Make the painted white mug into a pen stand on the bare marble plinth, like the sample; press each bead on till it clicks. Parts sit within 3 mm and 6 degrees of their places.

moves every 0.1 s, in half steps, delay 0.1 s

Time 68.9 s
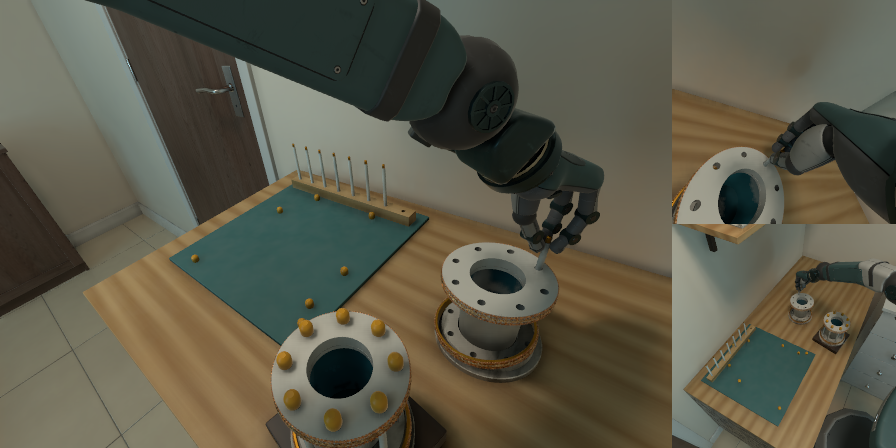C535 R552566331512599507596487525000t516537624i521552625m504553625e442481293

R500502500
hold
hold
R500486500
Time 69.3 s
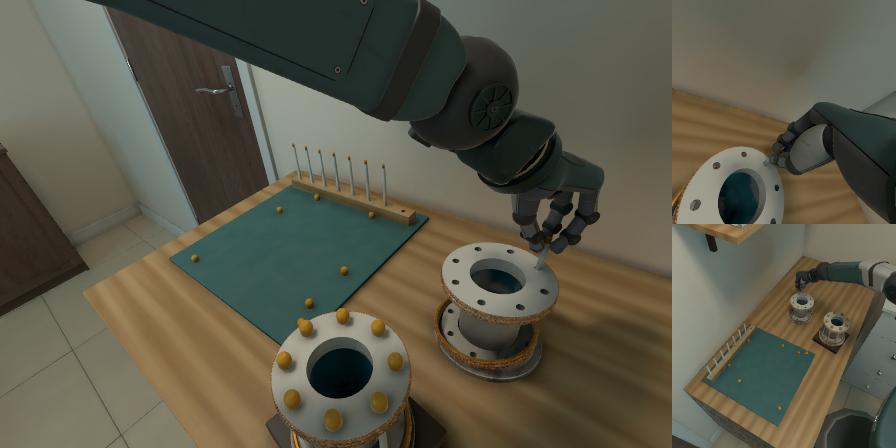C535 R552567331511599507596487525000t516537624i521552625m504553625e442481293

R501472499
R503464500
R501464501
R501464501
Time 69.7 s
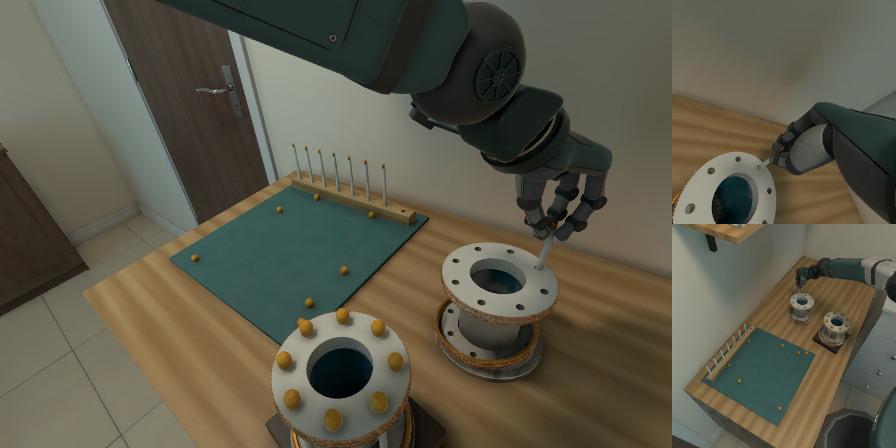C535 R552561331511599507596487525000t516537624i521552625m504553625e441479293

R500466500
R501466499
R503464500
R503464500
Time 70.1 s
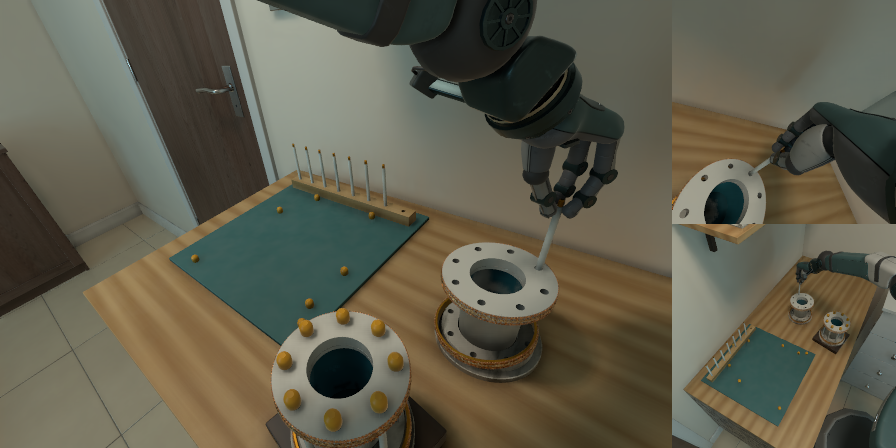C535 R552553331511599506596487525000t516537624i521552625m504553625e440477293

R501466501
R500466500
R497466500
R486474500501500499500
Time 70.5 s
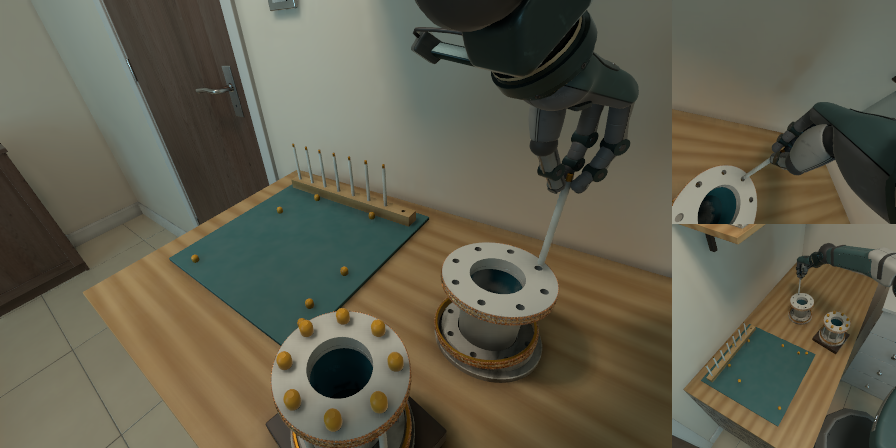C535 R552546331512599506596487525000t516537624i521552625m504553625e438475292

R469486499
R456492497500498497500
R448498497500496497500
R445500497500496497500
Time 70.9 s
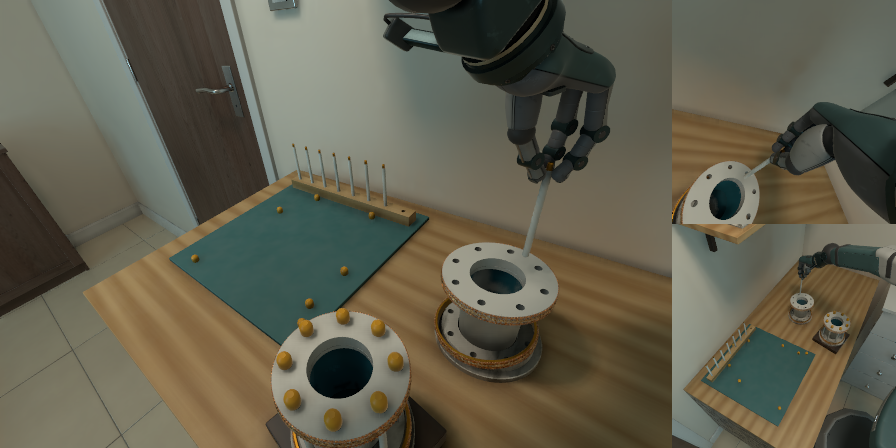C535 R545543331513599507595485526000t516537624i521552625m504553625e433470291

R448498497500496497500
R458498499500498497500
R469500499501498499500
R484502501
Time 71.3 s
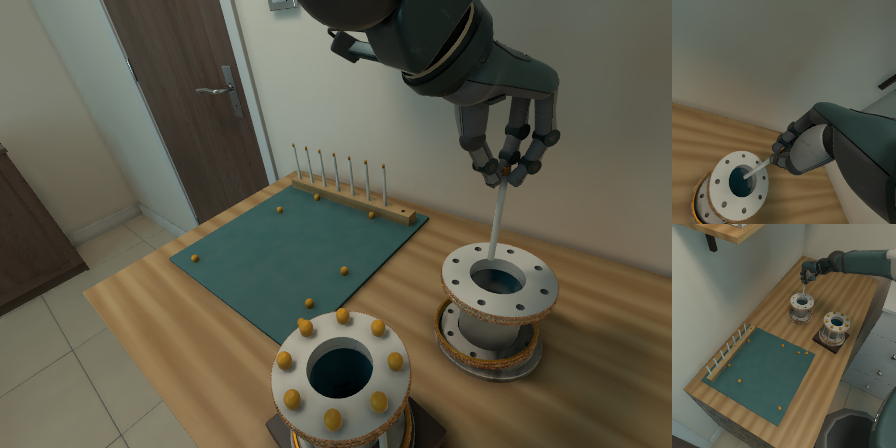C535 R535543331516598508594483528000t516537624i521552625m504553625e424462289

hold
hold
hold
hold
R521504499
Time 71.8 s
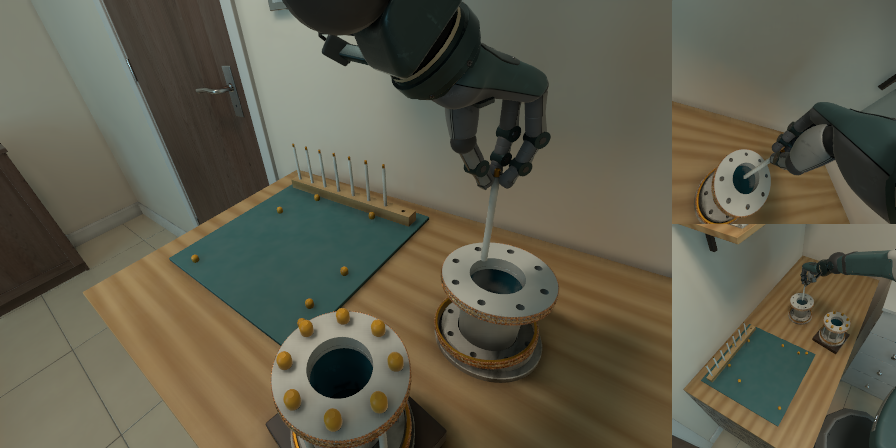C535 R534543331516598508594483528000t516537624i521552625m504553625e423461289

R544506500499502501500
R559510502
R562510502499502501500
R554508501500502503500
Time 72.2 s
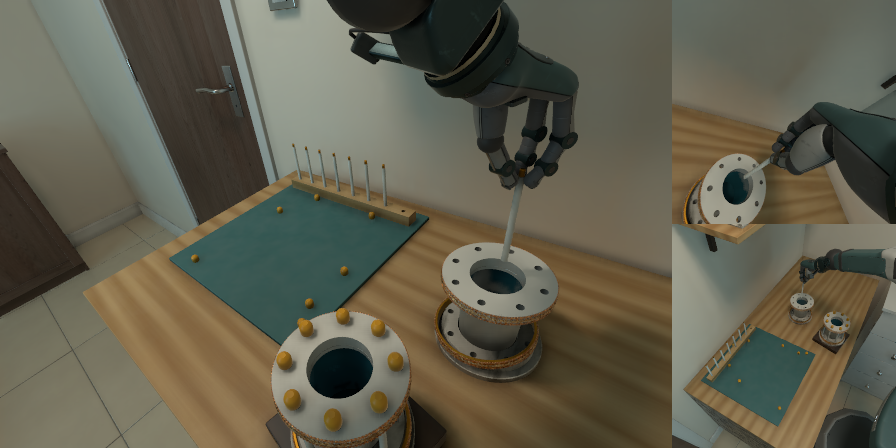C535 R542544331515599507595484528000t516537624i521552625m504553625e429466290

R541508502501502501500
R525510501
R511512500
R504512499
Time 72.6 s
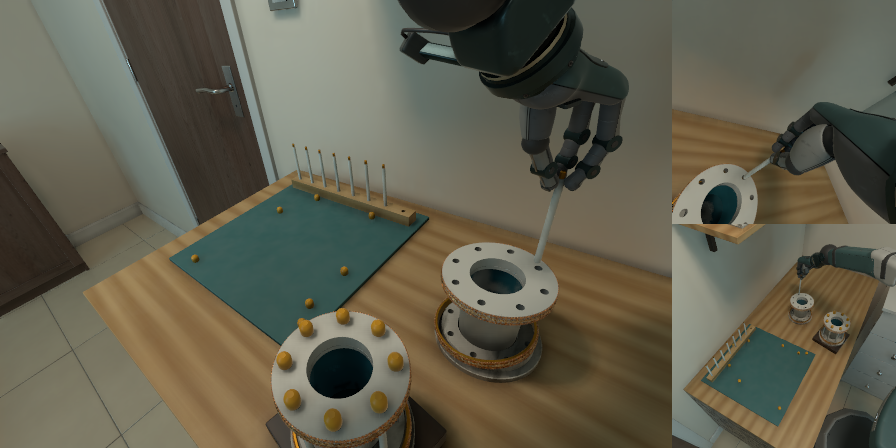C535 R551546331513599507595485526000t516537624i521552625m504553625e436473292

R501512499
R500512500500500500500
R500510500
R500506500
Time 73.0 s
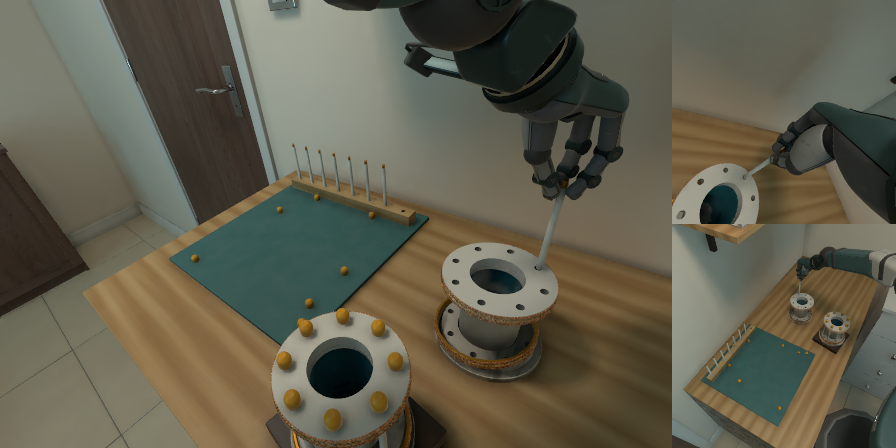C535 R552549331514599507595485526000t516537624i521552625m504553625e438475292

hold
hold
R499522499
R497544500
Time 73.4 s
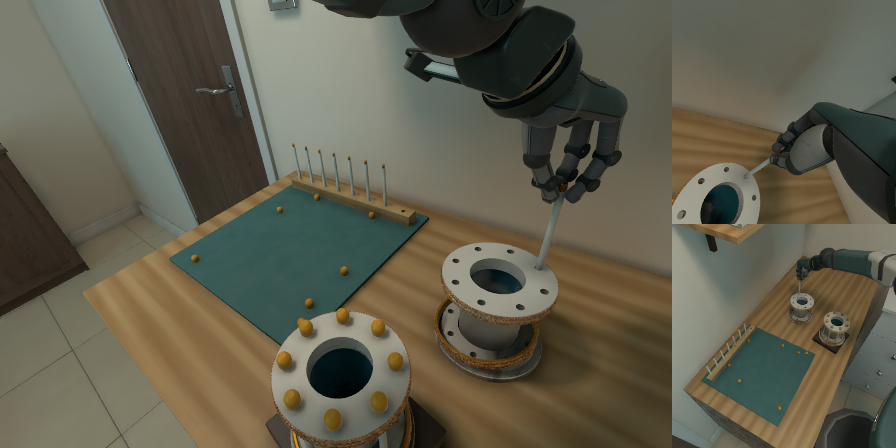C535 R552550331514599507595485526000t516537624i521552625m504553625e438475292

R500562500
R500568500
R500564500
R499552501
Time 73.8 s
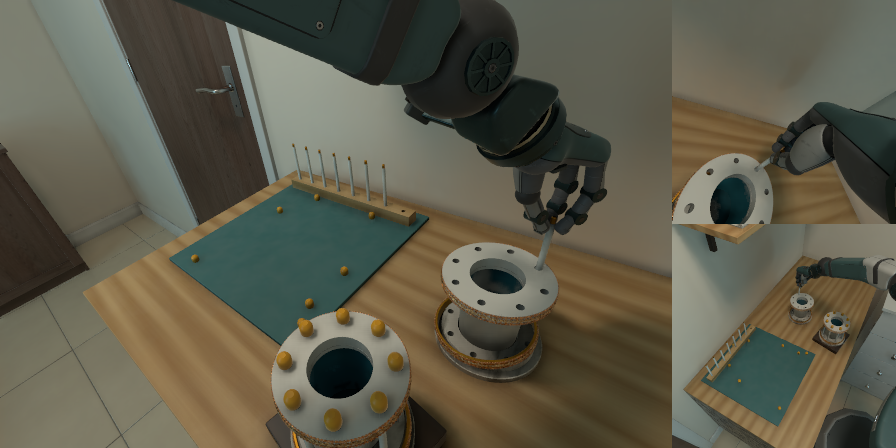C535 R551564331513599507595485526000t516537624i521552625m504553625e441479293

R497538500
R499526499
R500516500
R500512500
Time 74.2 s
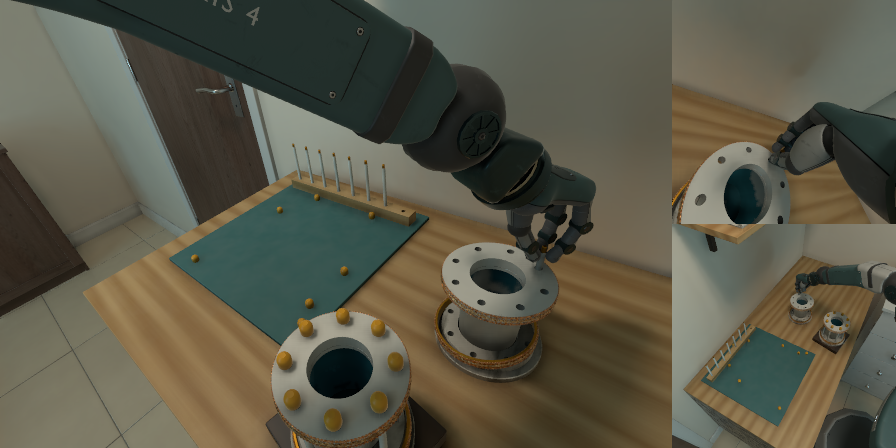C535 R551571331514599507595485526000t516537624i521552625m504553625e443482294

R500508500
R500508500
hold
R500502500
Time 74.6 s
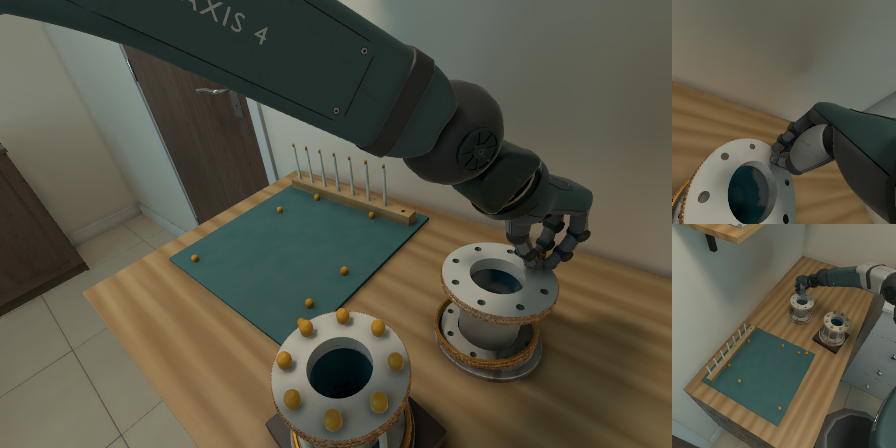C535 R551573331514599507595485526000t516537624i521552625m504553625e444483294

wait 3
Rt500501500
R500498500t500498500i500502500m500502500
Rt500495500i500505500m500505500
Rt500489500i500513500m500513500
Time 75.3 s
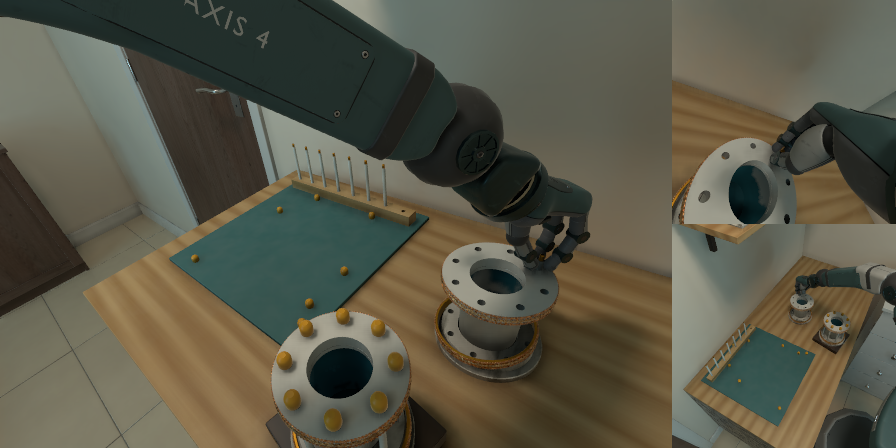C535 R551573331514599507595485526001t516537624i521552625m504553625e444483294

Rt500493500i500511500m500511500
Rt500497500m500506500
hold
hold
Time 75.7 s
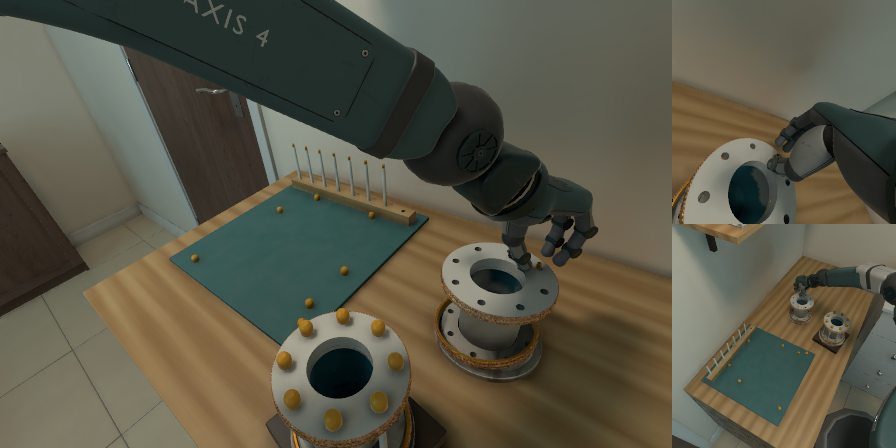C535 R551573331514599507595485526021t515529624i521564625m504565625e444483294

R500498500
hold
R500496500
R500496500
hold
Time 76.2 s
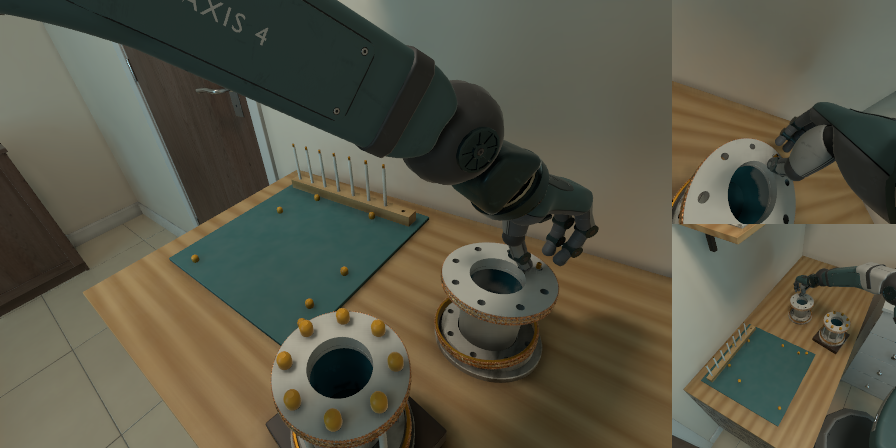C535 R551572331514599507595485526021t516529624i521565625m504565625e443482294

hold
hold
R498480504t500495500i500505500m500505500
R494460511500498500500
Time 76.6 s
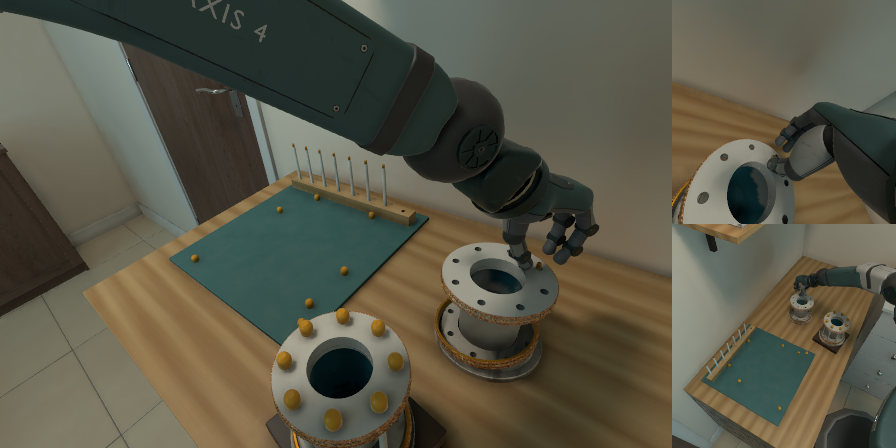C535 R551572331514599507595485526021t516529624i521565625m504565625e443482294

R481456535500492500500
R467464561500488500500
R460476582500484500500t500499500
R452488592499482501500
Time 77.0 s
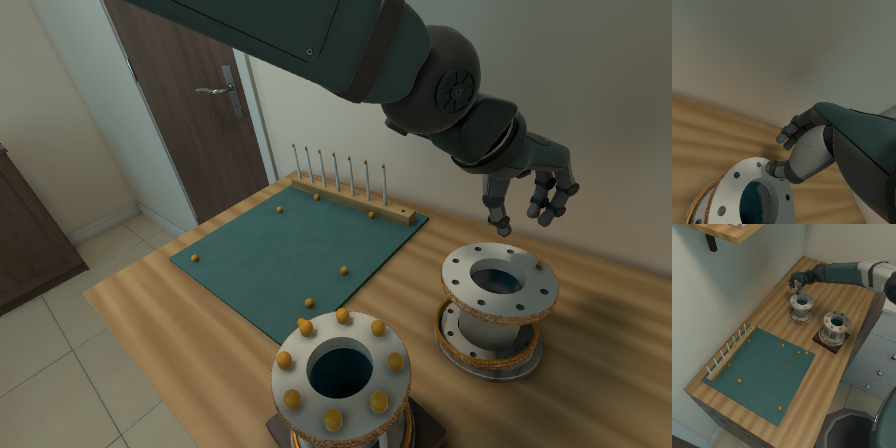C535 R546563341514599507594485532030t515524624i521570625m504570625e440478296

R449494598499482501500
R449498598500482500500
R451500599500482500500
R449500601500482500500
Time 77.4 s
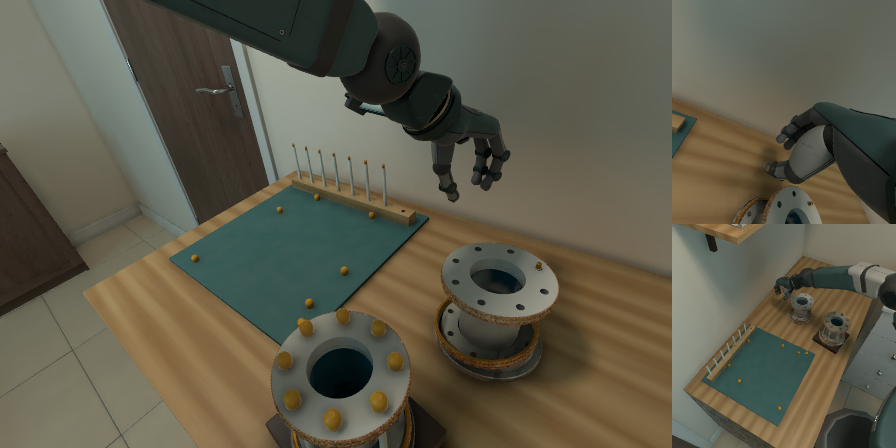C535 R536562361512599508588485544031t515524624i521570625m504570625e436477303

R448500599500482500500
R447500598500482500500
R449500598500482500500
R449502598500482500500
